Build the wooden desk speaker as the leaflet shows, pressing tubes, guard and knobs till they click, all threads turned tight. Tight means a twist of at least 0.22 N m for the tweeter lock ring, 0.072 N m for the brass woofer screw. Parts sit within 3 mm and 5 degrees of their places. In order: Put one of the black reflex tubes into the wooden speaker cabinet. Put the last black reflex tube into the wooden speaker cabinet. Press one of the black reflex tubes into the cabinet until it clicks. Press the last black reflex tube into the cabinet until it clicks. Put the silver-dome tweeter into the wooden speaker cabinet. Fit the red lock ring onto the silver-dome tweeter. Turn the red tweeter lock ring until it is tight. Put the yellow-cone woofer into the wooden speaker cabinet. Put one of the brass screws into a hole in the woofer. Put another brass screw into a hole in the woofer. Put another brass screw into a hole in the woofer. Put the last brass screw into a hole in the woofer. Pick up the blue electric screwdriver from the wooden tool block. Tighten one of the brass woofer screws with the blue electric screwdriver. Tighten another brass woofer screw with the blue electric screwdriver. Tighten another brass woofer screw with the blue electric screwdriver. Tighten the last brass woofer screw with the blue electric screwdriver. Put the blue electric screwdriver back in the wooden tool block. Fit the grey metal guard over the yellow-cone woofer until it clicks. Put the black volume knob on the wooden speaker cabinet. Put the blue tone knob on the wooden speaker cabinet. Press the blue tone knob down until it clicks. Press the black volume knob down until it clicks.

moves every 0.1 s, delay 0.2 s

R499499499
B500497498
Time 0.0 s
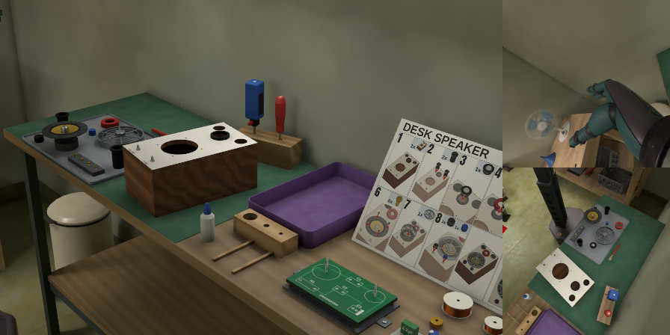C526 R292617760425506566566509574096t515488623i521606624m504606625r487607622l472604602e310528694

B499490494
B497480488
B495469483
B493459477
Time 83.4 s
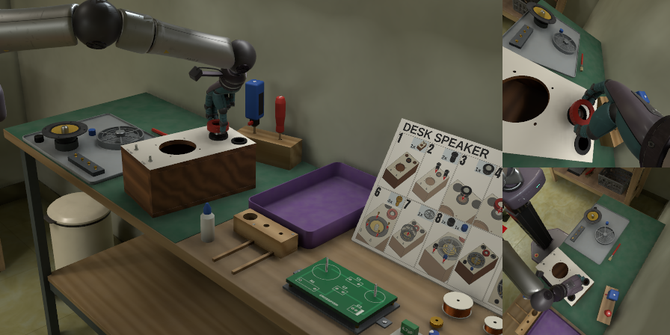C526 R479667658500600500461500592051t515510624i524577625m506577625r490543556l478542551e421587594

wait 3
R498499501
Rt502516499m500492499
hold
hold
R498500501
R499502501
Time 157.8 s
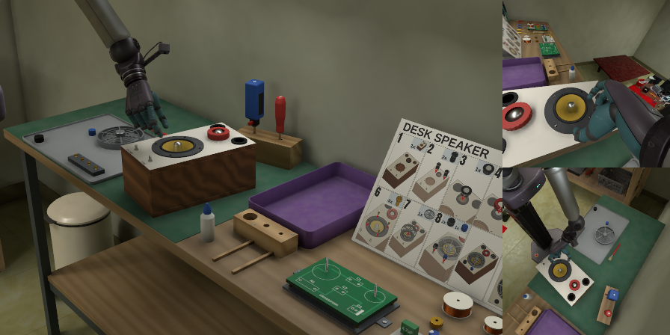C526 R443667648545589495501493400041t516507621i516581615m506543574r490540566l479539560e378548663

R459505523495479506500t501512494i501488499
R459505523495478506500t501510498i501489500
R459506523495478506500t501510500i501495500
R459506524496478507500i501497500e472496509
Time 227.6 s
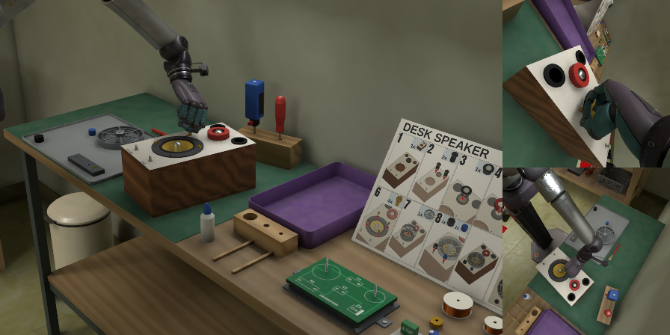C526 R460674659476593470572496430000t517540606i519552608m507544573r490540564l479539558e399564654

Rt500493501i498509500m499500503r500500502l500500502
Rt500492501i498510500m499500502
Ri499506500m500500502r500500502
hold
hold
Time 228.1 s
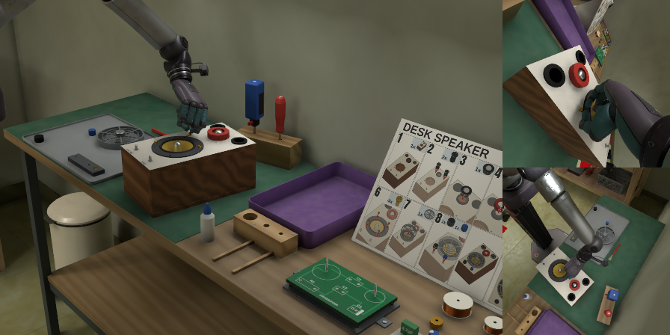C526 R460674659476593470572496430002t517534606i518559608m506544574r490540565l479539559e399564654

hold
R500502499
R501506499
R501508499
R500507500
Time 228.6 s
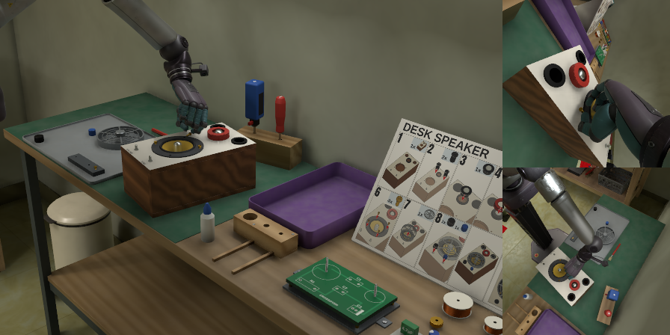C526 R460675659476593470572496430006t517532607i518562608m507544574r490540566l479539559e399564654

R499504500
R499502499
hold
hold
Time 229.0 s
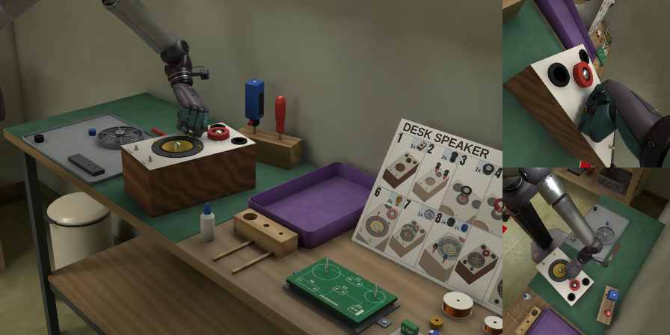C526 R460677659476593470572496430006t517532606i518562608m507544574r490540566l479539559e400566655

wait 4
R499500498
Rt501500501
R499501498
hold
hold
hold
Rt500504500i500495500
hold
Rt500504500
Ri500496500
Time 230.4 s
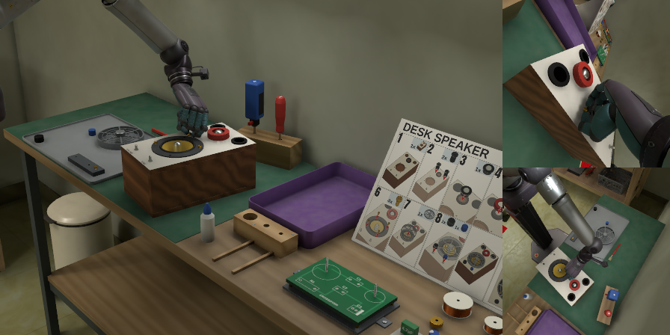C526 R460677659477593471572496430003t517534606i518560608m507544574r490540566l479539559e400566654

Rt500502500i500496500
Rt500497500i500500501
Rt501499499i500499499m500500499r500500499l500500499
Rm500500497r500500497l500500498
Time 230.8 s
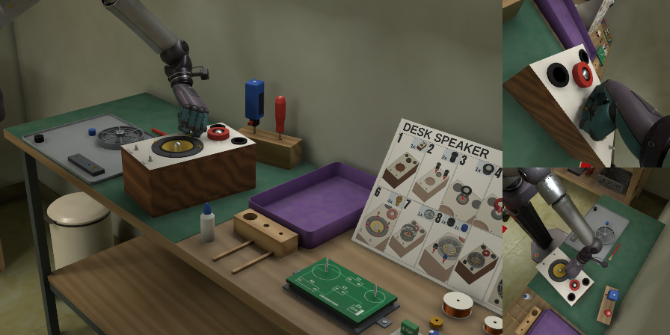C526 R460677659477593471572496430000t517536606i519556608m507544574r490540566l479539559e400566654

Rt500502499i500498499l501500497
Rm500500497r500500497
Rt500501500m500500497r500501498l501501498
Rm500500497r500501498
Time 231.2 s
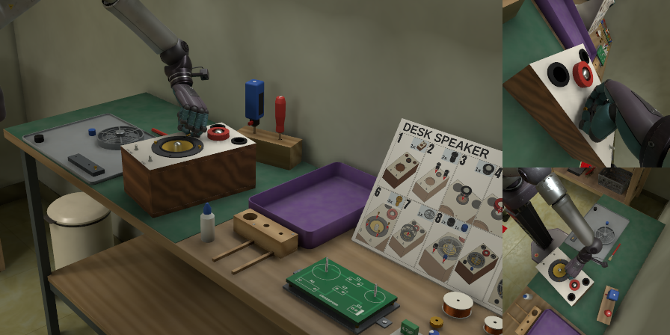C526 R460677659477593471572496430000t517535605i519556606m507544572r490540564l479539557e400566654

Rl500501499
Rr500501499
hold
hold
hold
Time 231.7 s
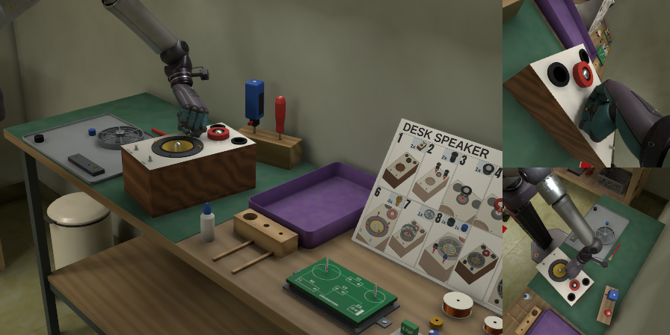C526 R460677659476593471572496430000t517536605i519556606m507544569r490541561l479540555e400566654

hold
R499499499
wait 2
R499498499t500501500
hold
R499497499
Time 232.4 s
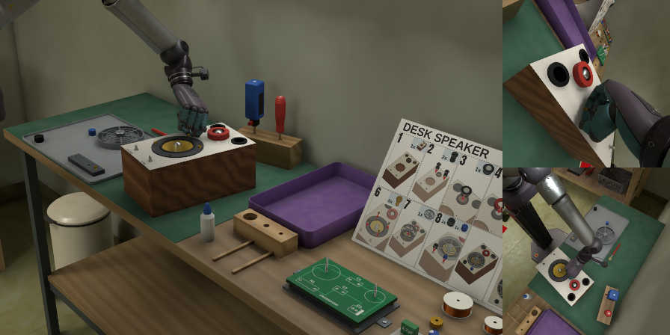C526 R460677659476593471572496430000t517535605i519555607m507544569r490541561l479540555e400566654

R499497499t501502500
R500496499i500499500
R500496499t500501500i500499500
R500495499i500498500
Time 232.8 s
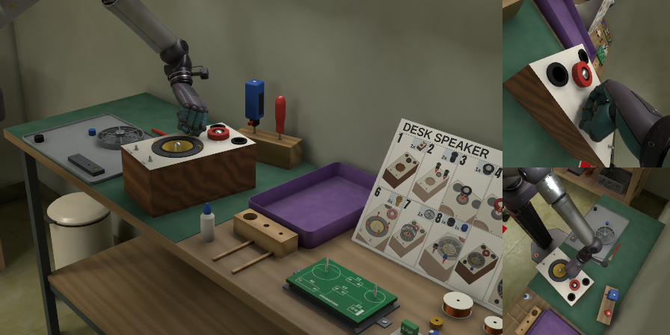C526 R460677659476593471572496430000t517536606i519555607m507544569r490541561l479540555e400565654

R499495499
R499495499t500501499
Rt500502499
hold
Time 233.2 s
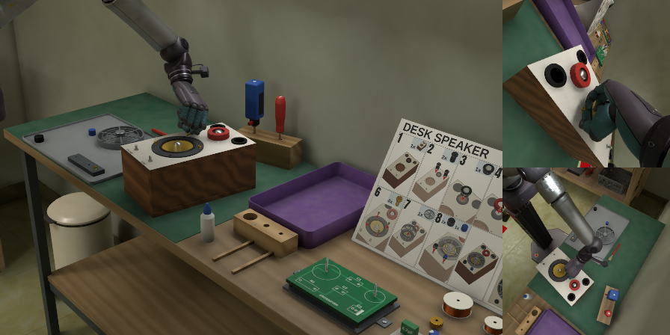C526 R460675659476593470572496430000t518536606i519555607m507544568r490541561l479540555e399565654

hold
Ri500498499
hold
hold
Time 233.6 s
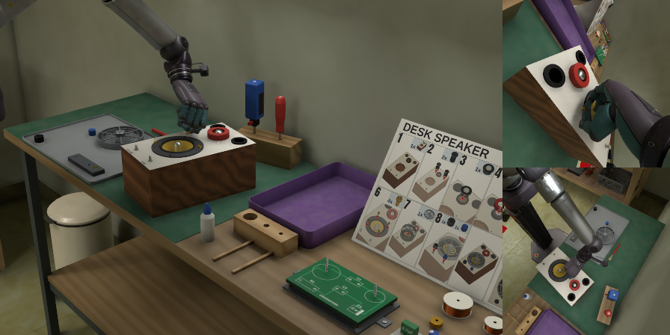C526 R460675659476593470572496430000t518536606i519555608m507544568r490541561l479540555e399564654

hold
R500500500500495500500
R500500501500489500500
R500500502500483500500
R499501502500480500500
R500501502500480500500
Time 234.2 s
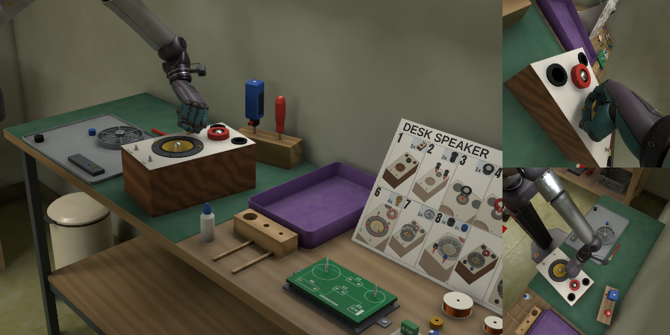C526 R460675659479593469577496436000t518536606i519555608m507544568r490541561l479540555e399563654

R500501501500481500500
R500501500501486500500e493492503
R500501500501490500500
R499502500
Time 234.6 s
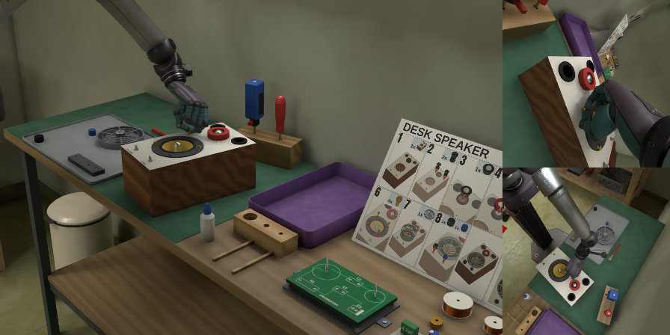C526 R460675660486592464590496456000t518536606i519555608m507544568r490541561l479540555e397559654

R499503500
R500503499500499499500
hold
hold
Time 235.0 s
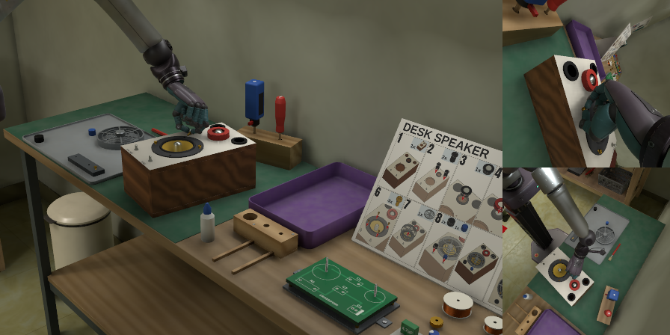C526 R461676660489593464592497462000t518536606i519555608m507544568r490541561l479540555e395558655

hold
Rt500501500i500499499
Rt501500500i500499500
Rt500498500i500502500
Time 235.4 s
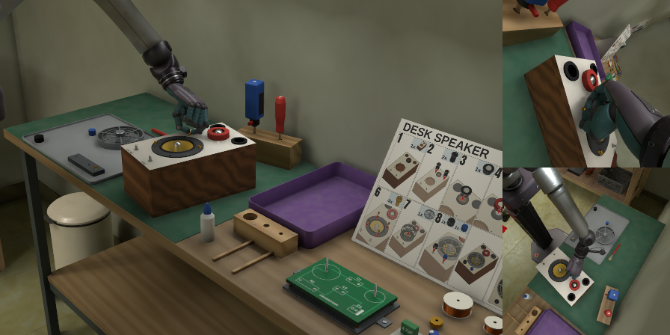C526 R461677660490593464593496462000t517536606i519554607m507544568r490541561l479540555e395558655

Rt500495500i499505500
Rt500495501
Rt500498500i499505500m500500501r500500501l500500501
R499499499m500500502r500500502l500500502
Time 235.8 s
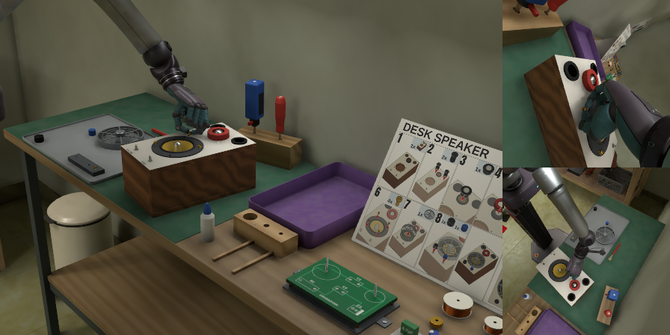C526 R461677660489593464593496462002t517533606i518557607m507544568r490541561l479540555e395558655

Rt500501500r500499503l500499503
Rm500500502r500499503
R499500499m499500502l500499502
R499501499m499500502r500500502
Rm500500502
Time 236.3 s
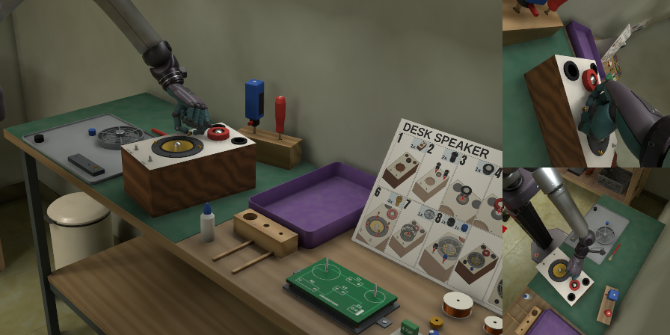C526 R461677660490593464593496462005t517533606i518561607m507544570r491541564l479539558e395558655

R500500499m500500502
Rm500500502
hold
hold
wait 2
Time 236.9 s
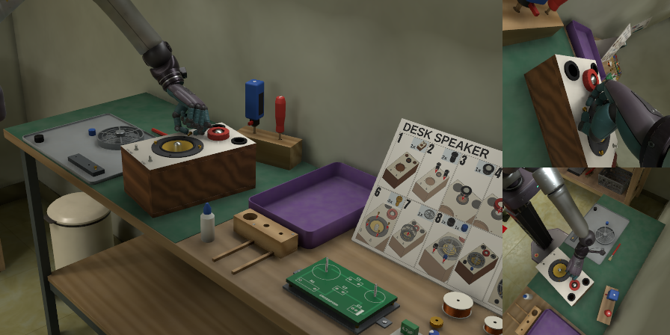C526 R461677660490593464593496462005t517533606i518561607m506543574r491541566l478539559e395559655

R500499499
R501499500
hold
R500500500
hold
hold
R500500499
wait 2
Rt500499500
Rt500504500i500496500
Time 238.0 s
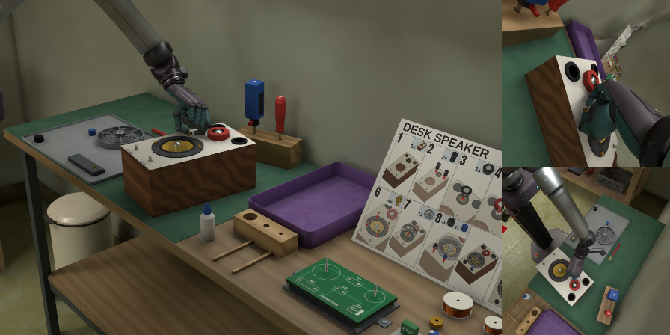C526 R461677660490593464593496462005t517533606i518561607m506543574r491541566l478539559e395559655

hold
Ri500496500
Rt500502500i500495500
hold
Rt500498500i500499500
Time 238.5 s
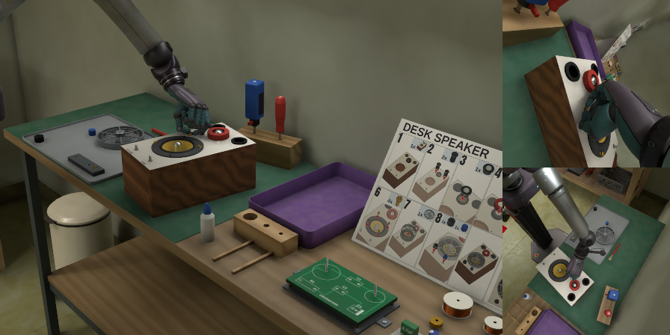C526 R461677660490593464593496462000t517536606i518559607m506543574r491541566l478539559e395559655

Rt501501498i501499498m500500498r499500498l500500499
Ri501498498m500500497r499500497l501500497
Rt501504498i501497499m500500497
Rt500502500i500498500m500500497r500500497
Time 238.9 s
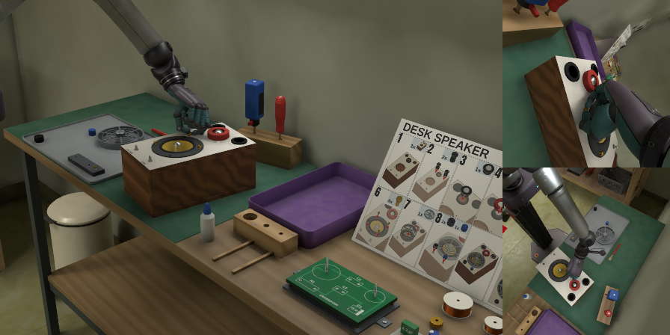C526 R461677660490593464593496462000t517535606i519557608m506543574r491541566l478539559e395559655

Rt500501500i499499500m500500497r500500497l500501498
Rm500500497
Rr500501498
hold
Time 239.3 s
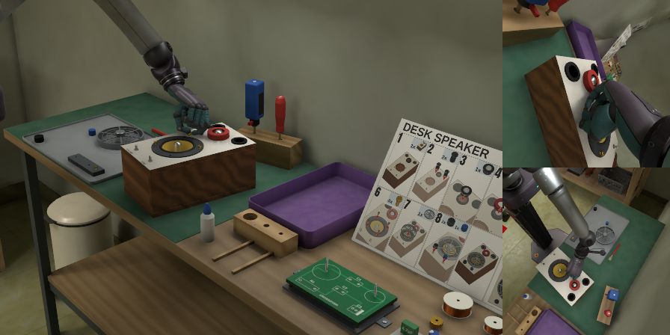C526 R461677660490593464593496462000t518536605i519556607m506543569r490540562l479539556e395559655

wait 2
R499499499
hold
R499498499
hold
